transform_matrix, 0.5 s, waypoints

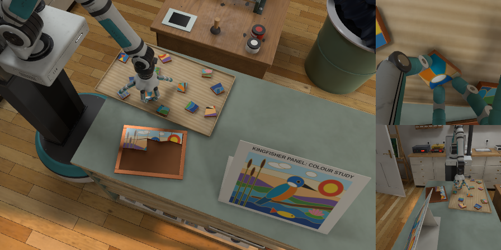R 494 69 31, 0 0 -100, 62 -79 0, 40, tips 0 -27 149, 112 -36 129, 15 25 149, -15 23 149, -112 -36 129. Base. Camera 842 -515 1113, -11 42 -90, 94 34 4
matrix: 0.785 0.619 -0.003 0.494 0.619 -0.785 -0.003 0.069 -0.004 0.001 -1.000 0.031; gripper: 0.040; thumb: 0.000 -0.027 0.149; index: 0.112 -0.036 0.129; middle: 0.015 0.025 0.149; ring: -0.015 0.023 0.149; little: -0.112 -0.036 0.129
base: 0.000 0.000 0.000

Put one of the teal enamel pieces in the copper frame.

matrix: 0.769 0.639 0.001 0.494 0.639 -0.769 -0.004 0.066 -0.002 0.003 -1.000 0.048; gripper: 0.025; thumb: 0.000 -0.011 0.140; index: 0.112 -0.036 0.130; middle: 0.012 0.013 0.144; ring: -0.010 0.011 0.144
